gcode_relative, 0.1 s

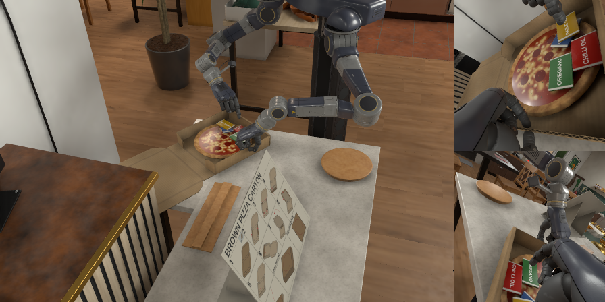R 417 -24 82, -8 27 -96, 12 96 26, 49, tips 15 3 124, 15 91 125, 6 44 75, -10 41 66, -21 40 59. L 488 168 31, 10 9 -99, -63 78 1, 0, tips 17 -40 106, 18 -59 107, 6 -45 63, -10 -43 56, -22 -42 50. Base. Camera 1284 1290 1121, -42 -67 -62, -82 56 -5

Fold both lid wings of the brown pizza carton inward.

T1 G91 G1 X-0.3 Y-0.1 Z0.4 A0.0 B0.0 C0.0 S49.4
T2 G91 G1 X0.0 Y0.0 Z0.0 A0.0 B0.0 C0.0 S0.6
